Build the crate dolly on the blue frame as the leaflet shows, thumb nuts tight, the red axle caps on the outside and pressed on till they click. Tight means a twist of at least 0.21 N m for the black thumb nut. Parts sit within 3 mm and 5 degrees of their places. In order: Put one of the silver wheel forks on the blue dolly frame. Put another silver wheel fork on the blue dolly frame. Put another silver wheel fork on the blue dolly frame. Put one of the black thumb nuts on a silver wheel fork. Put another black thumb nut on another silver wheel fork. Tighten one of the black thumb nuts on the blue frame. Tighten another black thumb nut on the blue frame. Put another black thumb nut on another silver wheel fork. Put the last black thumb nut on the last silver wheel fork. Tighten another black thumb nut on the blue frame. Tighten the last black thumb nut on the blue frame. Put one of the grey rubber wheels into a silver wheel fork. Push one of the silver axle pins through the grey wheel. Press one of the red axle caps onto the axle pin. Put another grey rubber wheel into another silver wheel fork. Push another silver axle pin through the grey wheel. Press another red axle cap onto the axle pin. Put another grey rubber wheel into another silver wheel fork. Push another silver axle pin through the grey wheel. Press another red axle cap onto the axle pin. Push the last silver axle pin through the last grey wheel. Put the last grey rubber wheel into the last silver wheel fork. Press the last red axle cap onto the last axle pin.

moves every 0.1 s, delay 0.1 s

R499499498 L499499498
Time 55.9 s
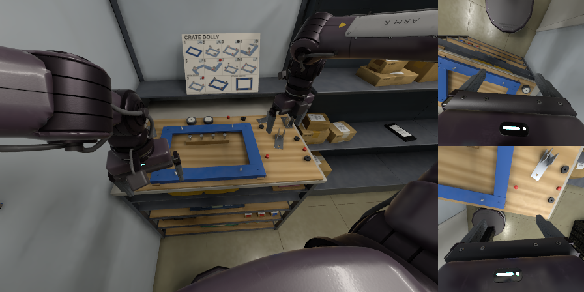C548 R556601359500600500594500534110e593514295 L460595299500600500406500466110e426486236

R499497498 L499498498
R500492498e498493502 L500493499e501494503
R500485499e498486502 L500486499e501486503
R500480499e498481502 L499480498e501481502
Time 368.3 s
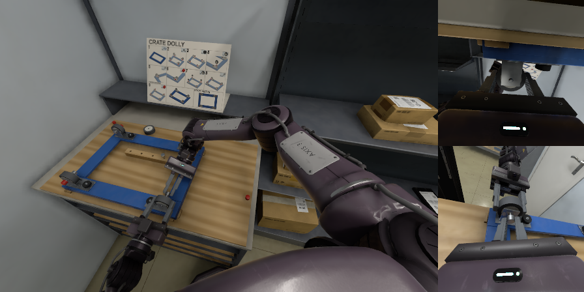C548 R451645317459546421412459523016e533570323 L450644311525507597403500525058e380593223

R501499495
R501499495
R500499496
hold
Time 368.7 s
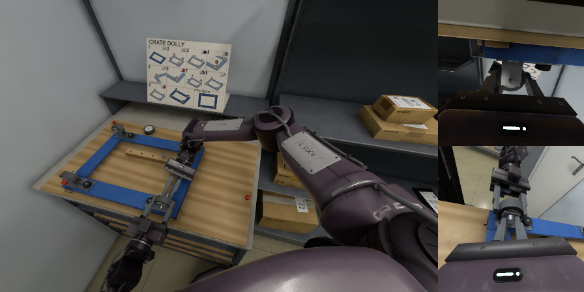C548 R451645315459546421412459523016e534570323 L450644311525507597403500525058e380593223

R501499497
R501499497
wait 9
L501499499500500500518
hold
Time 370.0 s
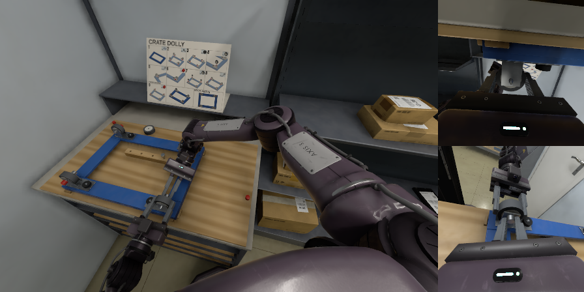C548 R451645315459546421412459523016e535570323 L450644311525507597403500525058e380593223

hold
hold
hold
hold
L500498496
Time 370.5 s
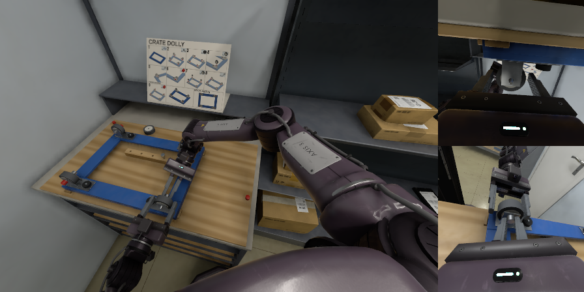C548 R451645315459546421412459523016e535570323 L450644311525507597403500525076e380593223

L499496489
L497490483e494491493
L497480483500500502500
L500474488501502507500
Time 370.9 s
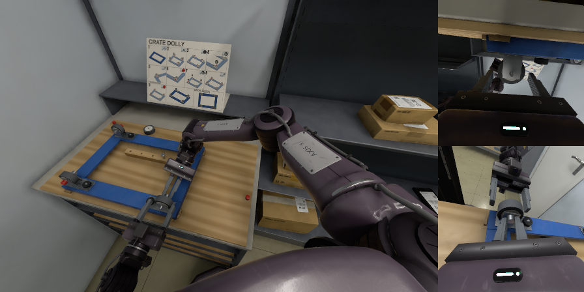C548 R451645315459546421412459523016e535570323 L449641306525507597403499525076e378591221

L509474495503505518500
L517479501505508527500e494487496
R500499497499500500500 L522486504506509530500e498495500
L525491504506509530500e500499509
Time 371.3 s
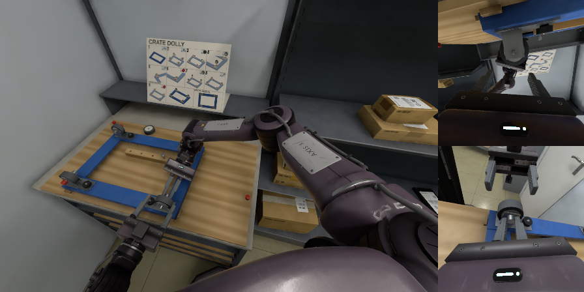C548 R451645315459546421412459523016e535570323 L453631305530511595410469532076e375584217

L528494504507510530500
L529496505508510530500
L530497505508510530500
L530498505509511529500
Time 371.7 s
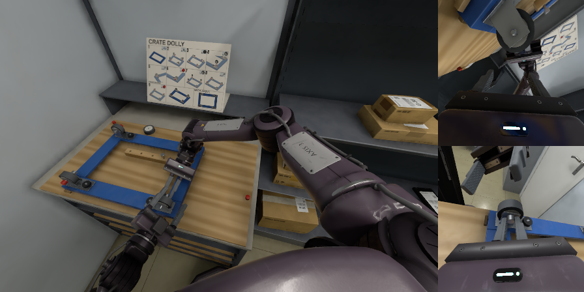C548 R451645315459546421411460523016e534570323 L465629308538516591439430538076e376584222

L531499505509512528500e507501527
L531500506510512528500
L531500506510512528500
L531500505511512528500
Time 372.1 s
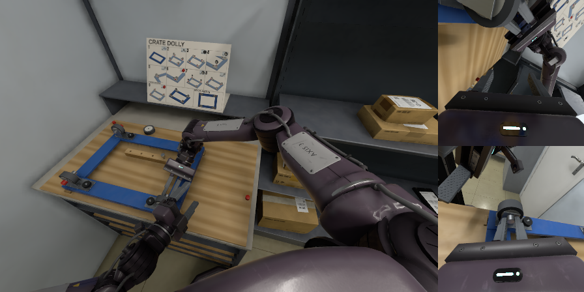C548 R450645315459546421412460523016e534570323 L479629311546521586482407532076e379586233

L531499505512513527500
L532499505512514526500e512494532
L532499505512514526500
L531500505513514526500
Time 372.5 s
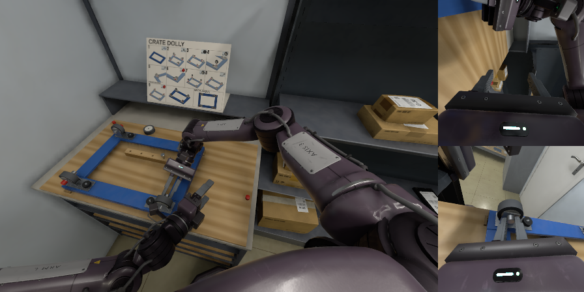C548 R450645315458546421412460523016e534570323 L492629313553526581527405514076e384586245

L531499505514514525500
L531499505514514525500
L530499505514515524500e519483530
L529500505515516523500e519480529
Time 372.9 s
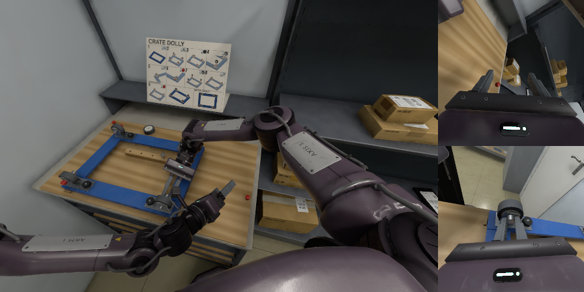C548 R450645314458546421412460523016e534570323 L506629316558531575561422485076e391583258

L529502504515516523500e521482527
L529503504515516522500e523483525
L528504504516517522500e524483523
L526508504517517521500e524483521
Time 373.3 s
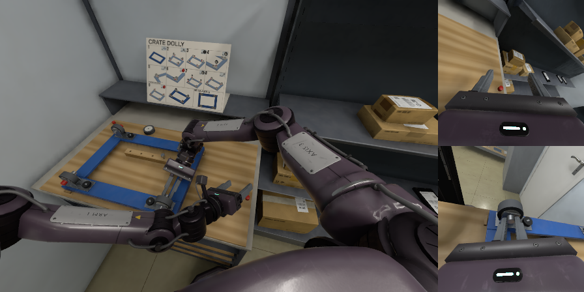C548 R450645314458546421412460523016e534570322 L519630319564536568575454453076e401575270

L523513503517517521500e526485519
L518520502516516519500e524490515
L512527501513513514500e518504508
L506531499509509509500e508520499
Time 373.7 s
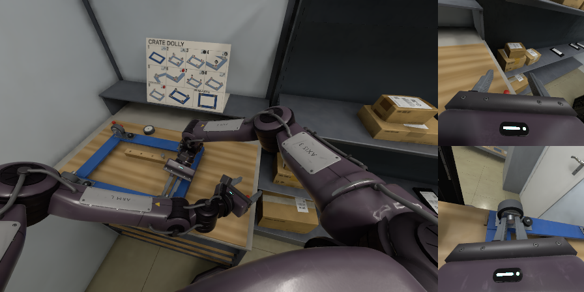C548 R450645314458546421412459523016e534570322 L528638321569540560568492427076e412569279

L502526498504505504500e500528492
L499518498501501501500e497524491
L499508498e498512495
Le498503498
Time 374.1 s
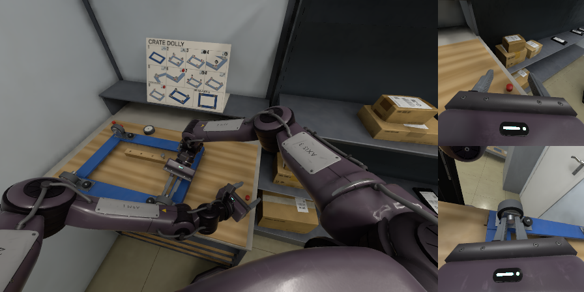C548 R450645314459546421412460523016e534570322 L529648321570541558564500423076e414579277

L500499499
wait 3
L499499498
hold
L499499499
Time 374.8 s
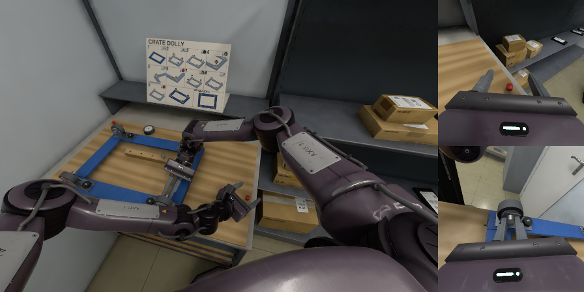C548 R450645314458546421412459523016e534570322 L529648321570541559564500423076e414580277

hold
hold
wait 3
L500507498500500500460
L500514498
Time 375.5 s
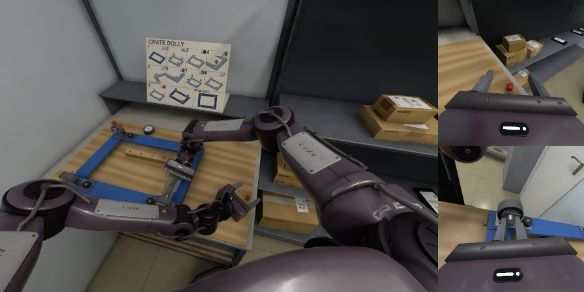C548 R450645314458546421412460523016e534570322 L528648321570541559564500423076e414580277

L500516498e502515495
L500515498e498518491
L499513499e500515493
L500510499
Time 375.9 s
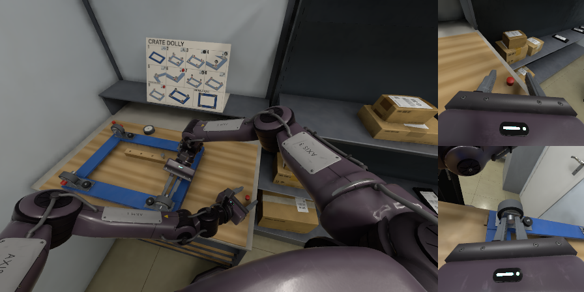C548 R450645314458546421412459523016e534570322 L528655321570541558564500423056e415586274

L500506499
hold
hold
hold
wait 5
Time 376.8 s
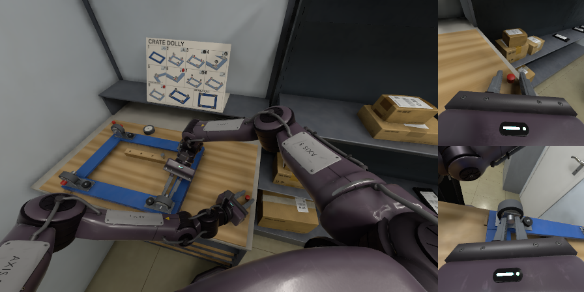C548 R450645314458546421412459523016e534570322 L528658321570541558564500423036e415588274

L500499498500500500464
hold
hold
hold
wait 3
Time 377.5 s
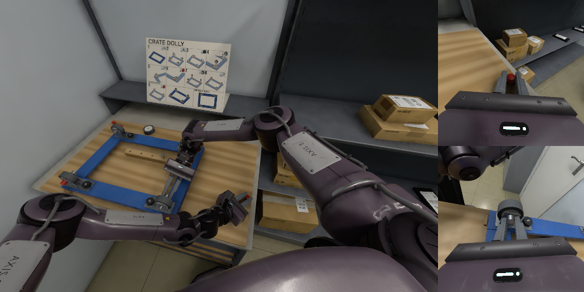C548 R450645314459546421412460523016e534570322 L528658321570541558564500423017e415588274

L500492499
L500482499
L499470499499500499500
L498461499496498498500
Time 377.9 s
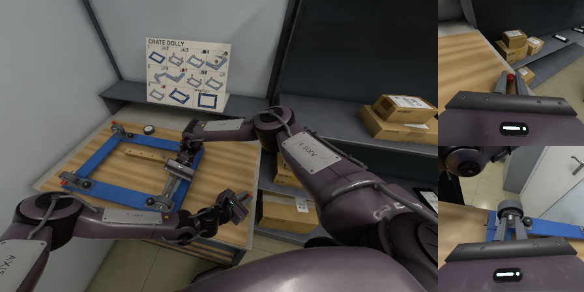C548 R450645314459546421412460523016e534570322 L528654321570541559564500423017e414586274

L495458497489494494500
L490461495481490489500
L484469494477487487500
L479478493475485486500
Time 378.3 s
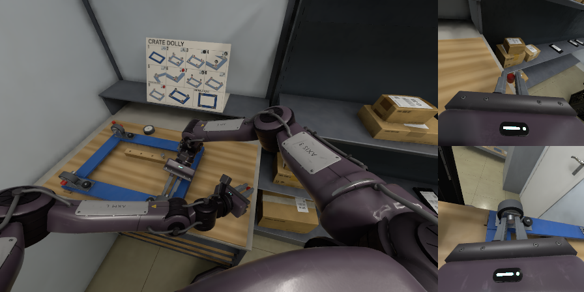C548 R450645314459546421412459523016e534570322 L526637320569544557570481431017e406579272

L477486493475484486500e478497484
L476491492475484486500
L475494492476483486500
L473497491476482487500
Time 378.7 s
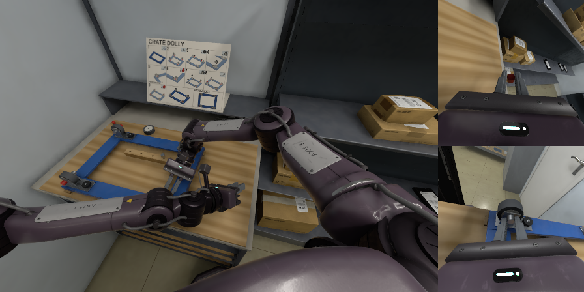C548 R450645314459546421412460523016e534570322 L516630317566551555574444463017e396578265

L473498491476482487500
L473499491476482487500
L473500492477481488500
L472500492477480488500e486494483
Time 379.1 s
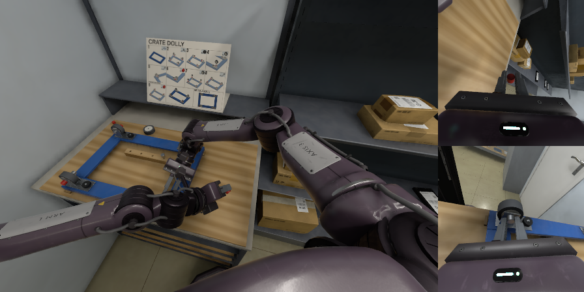C548 R450645314459546421412460523016e534570322 L504629314562558553565424507017e388579255

L472500491477480488500
L472499491478479488500
L472500491478478488500
L472500491478478488500
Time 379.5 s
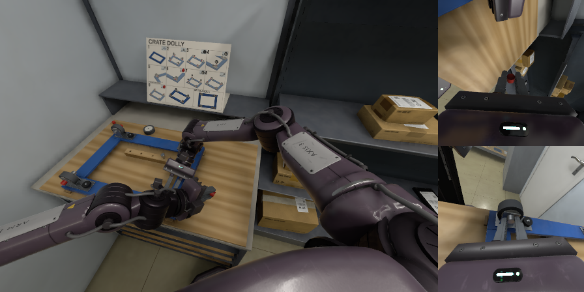C548 R450645314459546421412460523016e534570322 L491629311557565550541425551017e381577247

L472499491479478489500
L473499491480478490500
L472500491480477490500
L472500491480476490500
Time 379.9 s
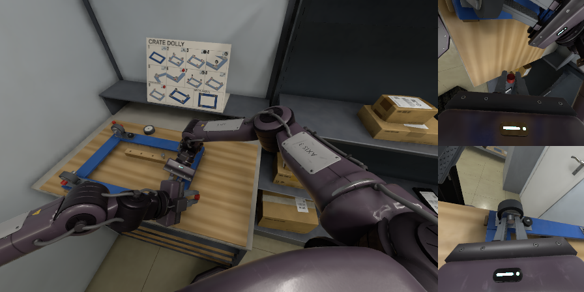C548 R451645314459546421412460523016e534570322 L478629307552571547506442581017e376575238

L473500491480475490500e493490485
L473500492481475490500e494489485
L473499492482475491500
L474500491482475491500
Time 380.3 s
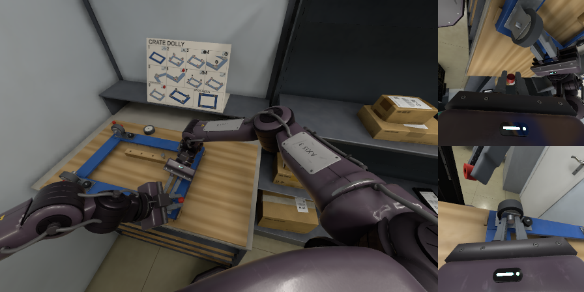C548 R451645314459546421411460523016e534570322 L466630304547577543466471589017e373571229

L474501491482474491500
L475501492482474491500
L476501493483473492500
L477502493484473493500
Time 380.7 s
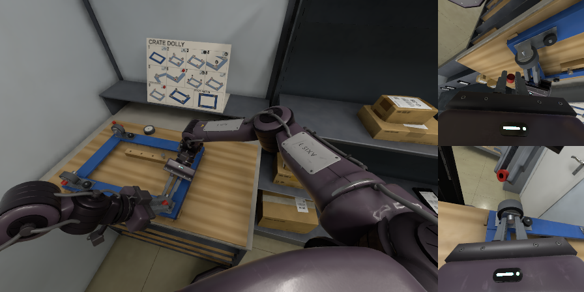C548 R451645315459546421411460523016e534570323 L454630300542582539432501573017e371568222

L481504493485474493500
L486505494486475494500
L491507496489480495500
L496510498493487497500
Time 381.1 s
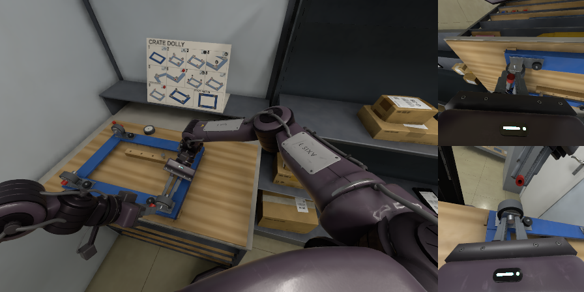C548 R451645315459546421411460523016e534570323 L445632298536587535410523538017e370567219

L498508499496493499500
L500503499
hold
hold
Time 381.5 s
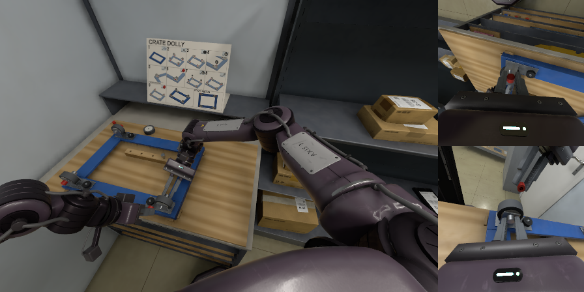C548 R451645314459546421411460523016e534570322 L443635297534588533407528524017e371568219

hold
hold
L502499499
hold
L502499499
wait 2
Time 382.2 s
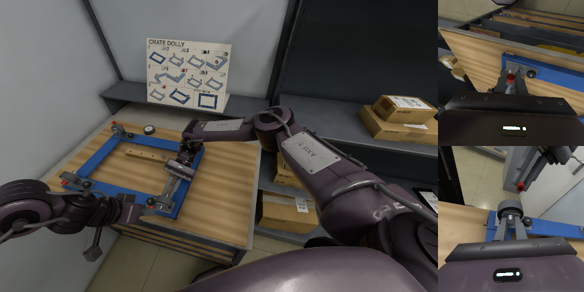C548 R451645315459546421411460523016e534570323 L444635297534588533407527524017e371568219

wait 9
R501499497
hold
hold
hold
L503507499
L505513499
L506514500
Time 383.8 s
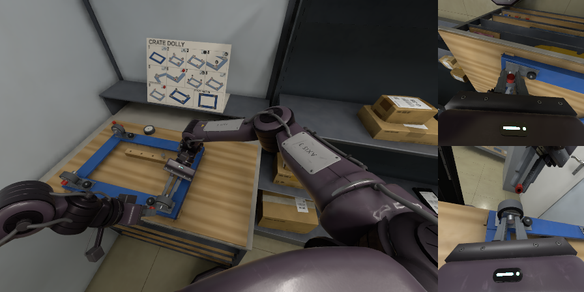C548 R451645315458546421412460523016e534570323 L445637297534588533407527524017e371569220

L505513500e502504507
L505511499e501502506
L504509500500500500500
L503507500
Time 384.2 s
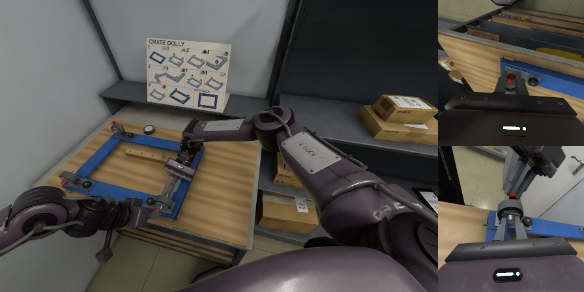C548 R451645314459546421412460523016e535570323 L446643298534588533407527524017e371570221

L503505500
L502503500
L502501500
hold
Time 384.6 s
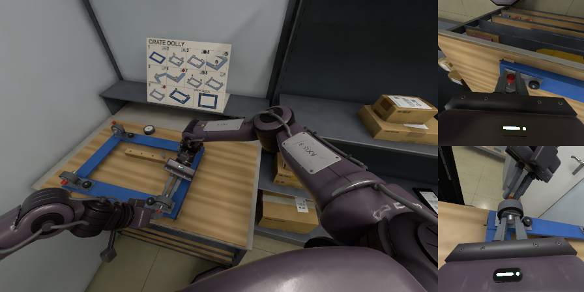C548 R451645314458546421412460523016e535570323 L447645298535588532407528524017e372572223

L501499500
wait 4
L501499500
L502499501
L502499501
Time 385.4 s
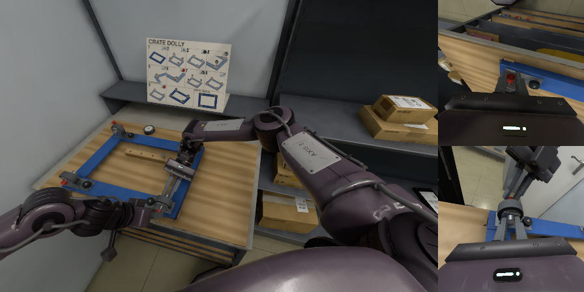C548 R451645314458546421412460523016e535570323 L447645299535588532407528524017e372572223

L502499501
L501500502
L501500502
L502499502
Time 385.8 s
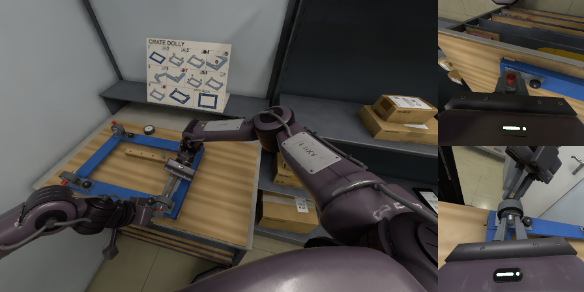C548 R451645314458546421412460523016e535570323 L448645300535588532407528524017e372572224

L502499503
hold
hold
hold
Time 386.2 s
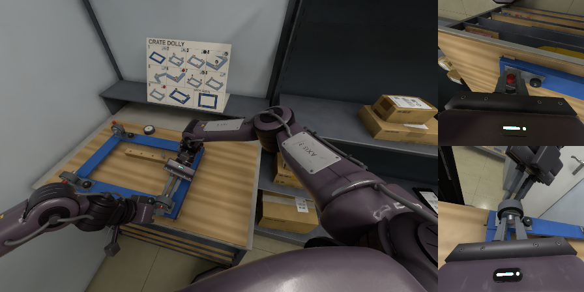C548 R451645314459546421412460523016e535570322 L448645301535588532407528524017e373573225

L501499499
hold
L502499501
R501499496 L502499503
R500499495 L502499503
R500499493 L502499505
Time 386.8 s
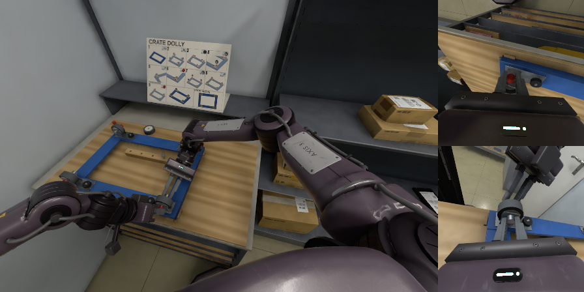C548 R451645315458546422412460523016e535570323 L448645301534588532407528524017e373573227

R499499491 L503499507
R499499490 L503499508
R498499488 L503499509
L503499509
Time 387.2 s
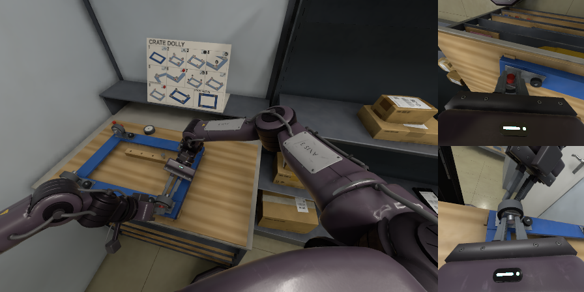C548 R451645315458547422412460523016e535570323 L448645302534589531407528524017e373573228

R498499488
hold
L503498509
hold
hold
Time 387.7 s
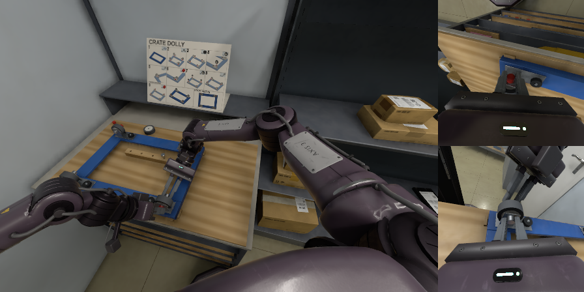C548 R451645315458547422412460523016e536570323 L448645302534589530407528524017e373573229

R498499491 L503498507
R499499493 L502498504
R500499495 L502499501
R501499497 L501499499
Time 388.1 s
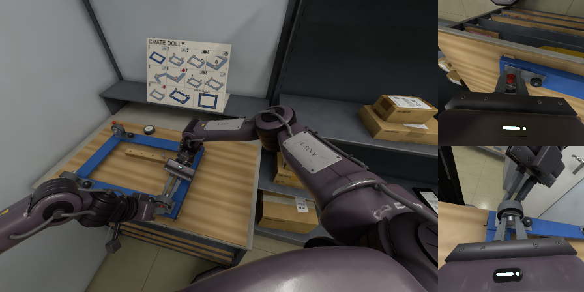C548 R451645314458546422411460523016e535570323 L448645302534589531407528524017e373573228

R501499499 L501499497
R502499502 L500499495
hold
hold
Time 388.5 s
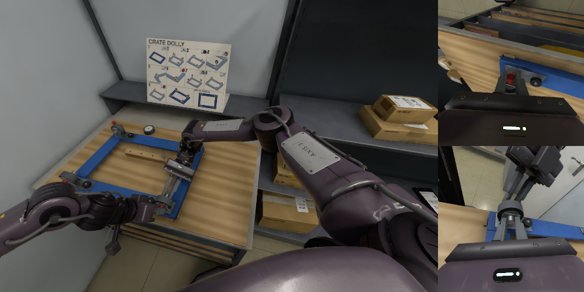C548 R450645314459545421411460523016e534570322 L448645302535588533407528524017e373573226

hold
R502500500 L501499496499500500519
R501500499 L501499497
R501500498
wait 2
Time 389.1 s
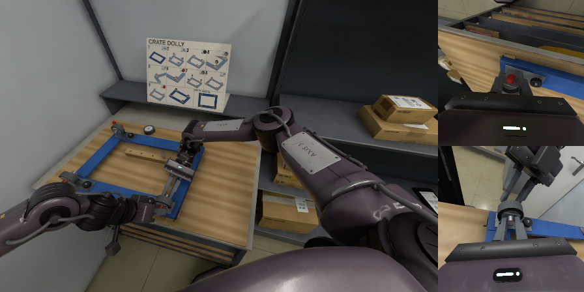C548 R450645314459545421412460523016e534570323 L448645301535588533407528524035e373573226

hold
hold
hold
hold
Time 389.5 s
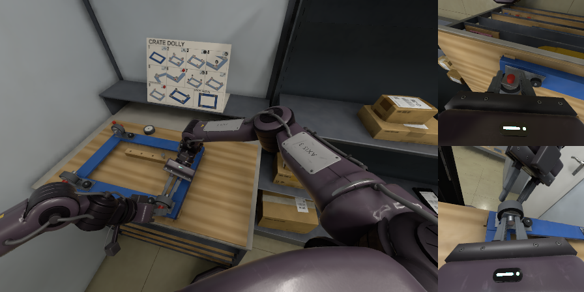C548 R450645314459545421412460523016e535570323 L448645301535588532407528524036e373573226

hold
hold
hold
hold
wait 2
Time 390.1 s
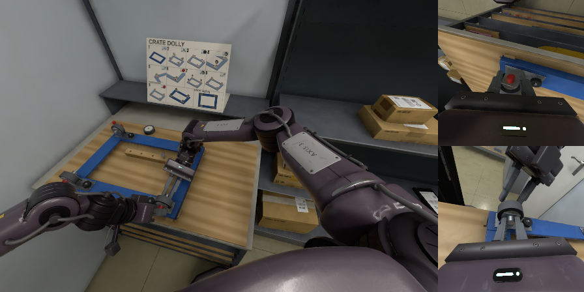C548 R450645314459545421412460523016e534570323 L448645301535588532407528524036e373573226

hold
hold
hold
hold
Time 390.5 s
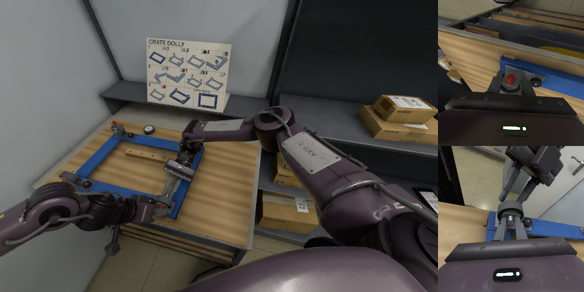C548 R450645314459545421412460523016e534570323 L448645301535588532407528524036e373573226

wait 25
R501499498500500500519 L501500500500500500540
hold
L501499499
hold
hold
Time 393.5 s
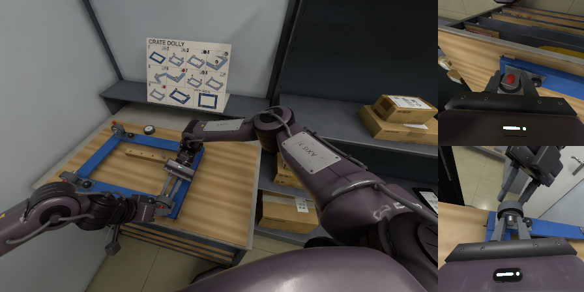C548 R450645314459546421411460523032e534570323 L448645301535588532407528524051e373573226

hold
hold
R503497503 L499496495
R506495510 L496491490
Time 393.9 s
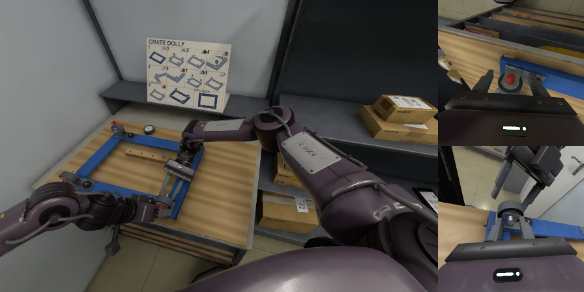C548 R450645314459546421411460523035e534570323 L448645301535588532407528524076e373573226

R507489514502500500500 L496482489
R506482514504501501500 L496473491
R503481514510502502500 L495469500504501502500
R499486513517503503500 L492467511509501505500
